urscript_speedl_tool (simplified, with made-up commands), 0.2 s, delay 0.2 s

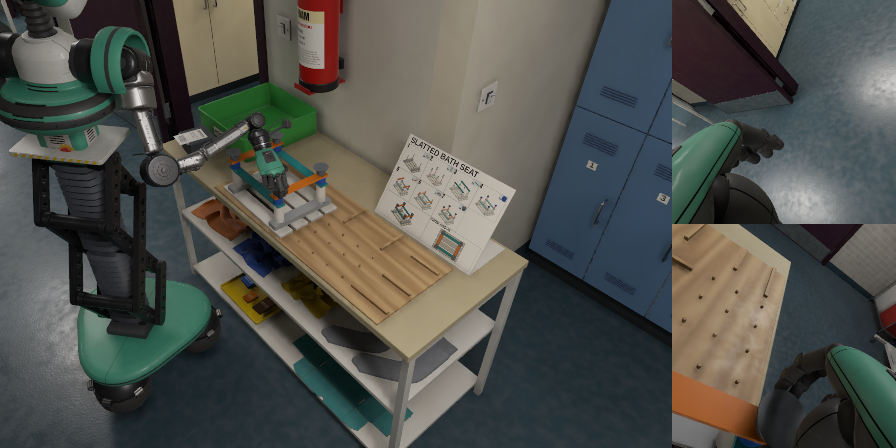R -171 1045 1402, 1 100 0, 50 -1 -87, 47, tips 15 15 124, 23 77 125, 7 76 125, -10 42 59, -22 40 54. L -1096 889 1807, 0 100 -1, -14 0 -99, 96, tips 15 12 123, 21 -106 124, 4 -106 125, -13 -107 122, -28 -104 102. Base. Camera 1220, 1 65 76, 100 -2 0

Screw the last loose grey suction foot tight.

right: speedl(in_tool([0.004, 0.003, 0.000, -0.01, 0.02, -1.89]), a=5)
right: rq_move(129)
right: set_thumb([0.000, 0.000, 0.000])
right: set_index([0.000, 0.000, 0.000])
right: set_middle([0.000, 0.000, 0.000])
right: set_ring([0.000, 0.000, 0.006])
right: set_little([-0.003, 0.000, 0.005])
left: speedl(in_tool([0.000, 0.000, 0.000, 0.00, 0.00, 0.00]), a=5)
left: rq_move(0)
left: set_thumb([0.000, 0.000, 0.000])
left: set_index([0.000, 0.000, 0.000])
left: set_middle([0.000, 0.000, 0.000])
left: set_ring([0.000, 0.000, 0.000])
left: set_little([0.000, 0.000, 0.000])
set_base([0.000, 0.000, 0.00])
